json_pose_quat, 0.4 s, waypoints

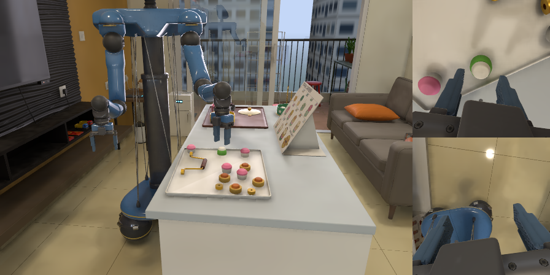R 452 -271 807, 5 0 -100, 0 -100 0, 94. L 683 268 891, 0 0 -100, -82 -57 0, 51. Base. Camera 1931 -21 1361, -93 16 -34, 18 98 -1
{"right": {"position": [0.452, -0.271, 0.807], "rotation": [0.001, 1.000, 0.001, 0.025], "gripper": 0.094}, "left": {"position": [0.683, 0.268, 0.891], "rotation": [0.000, 0.886, -0.463, -0.002], "gripper": 0.051}, "base": [0.000, 0.000, 0.000]}

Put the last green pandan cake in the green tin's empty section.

{"left": {"position": [0.683, 0.269, 0.861], "rotation": [0.000, 0.886, -0.463, -0.001]}}
